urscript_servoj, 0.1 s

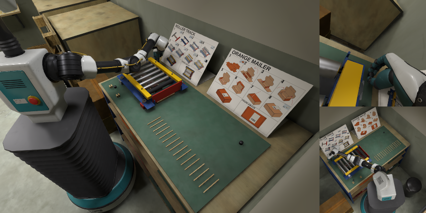R joints 55 39 45 51 -73 -46, 592 -544 32, 0 0 -100, 95 31 0, 9, tips 15 36 124, 24 60 125, 6 60 125, -10 40 63, -21 39 56. Torso joints 271. Base. Camera -590 -570 757, 69 2 -73, -3 -100 -6
servoj([0.9524, 0.6747, 0.7873, 0.8832, -1.2787, -0.8097])
rq_move(230)
set_thumb([0.015, 0.036, 0.124])
set_index([0.024, 0.060, 0.125])
set_middle([0.006, 0.060, 0.125])
set_ring([-0.010, 0.040, 0.063])
set_little([-0.021, 0.039, 0.056])
set_torso([0.271])
set_base([0.000, 0.000, 0.0000])

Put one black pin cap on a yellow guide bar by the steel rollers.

servoj([0.9547, 0.7028, 0.8962, 0.8842, -1.3641, -0.7347])
rq_move(255)
set_thumb([0.016, 0.053, 0.118])
set_index([0.022, 0.051, 0.122])
set_middle([0.006, 0.053, 0.122])
set_ring([-0.010, 0.040, 0.061])
set_little([-0.021, 0.039, 0.054])
set_base([0.000, 0.000, 0.0002])
